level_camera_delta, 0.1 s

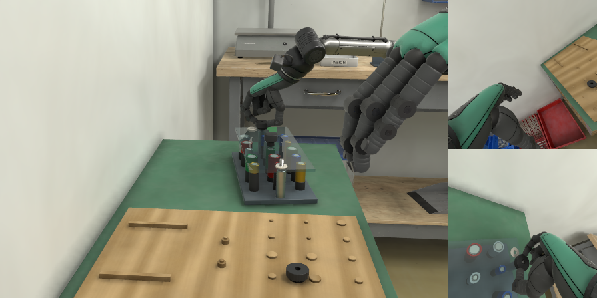R 92 329 1182, 0 100 1, -79 0 61, 15, tips 17 26 107, 17 67 109, 7 44 63, -10 42 56, -22 41 51. L 167 133 406, 0 100 -1, 100 0 -2, 96, tips 15 12 123, 21 -106 124, 4 -106 125, -13 -107 122, -28 -104 102. Base. Camera 1227, 0 31 95, 100 -1 0

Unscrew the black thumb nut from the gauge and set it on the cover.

R500498499500500500486t501504498i501495498m500501500r500501500l501499501 L501500499 B500500500
